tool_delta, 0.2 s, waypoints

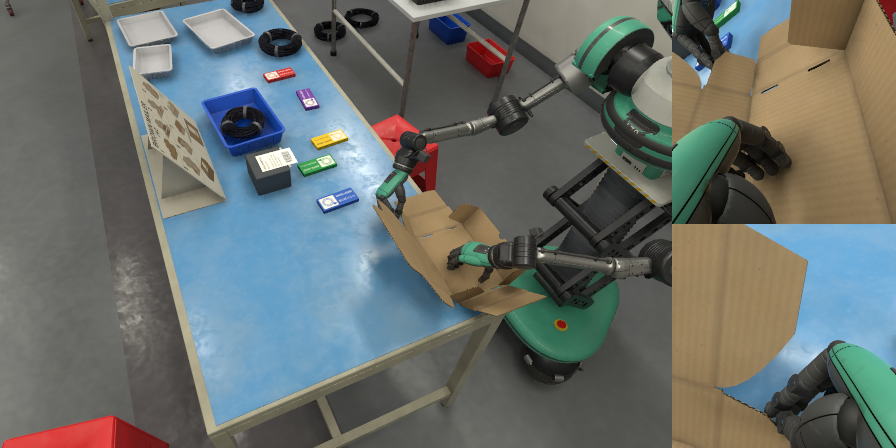R 190 996 875, 29 83 -48, -93 12 -35, 0, tips 12 49 120, 23 51 126, 4 55 126, -12 51 122, -28 53 109. L 377 1027 718, -1 100 0, 68 1 -73, 56, tips 15 -9 124, 21 -80 125, 4 -81 125, -12 -84 122, -28 -86 109. Base. Camera 1794, 1 76 65, 100 -1 0

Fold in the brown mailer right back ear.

R532442530495502492500t503514493i499489495m500493496l500500500 L500501511500501500498t500497500i500497500m500499500r500500500 B500500500
